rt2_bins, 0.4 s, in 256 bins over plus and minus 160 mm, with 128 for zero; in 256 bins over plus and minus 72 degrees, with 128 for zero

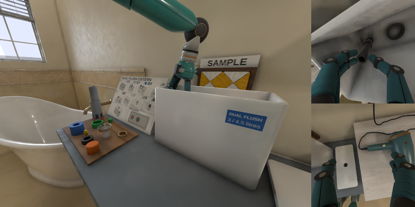R 457 -246 1115, 58 -1 -81, -2 -100 0, 126, tips 0 -75 146, 12 74 147, -12 74 147. L 528 307 971, -2 24 -97, -32 -92 -22, 26, tips 0 22 145, 12 -21 147, -12 -21 147. Base. Head 46 17. Camera 173 67 1079, 67 68 -30, 72 -70 0

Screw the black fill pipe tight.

0 128 128 128 128 128 128 0 128 128 128 128 128 128 128 128 128 129 128 128 122 111 203 202 128 128 128 128 128 128 128 128 128 128 128 128 128 128
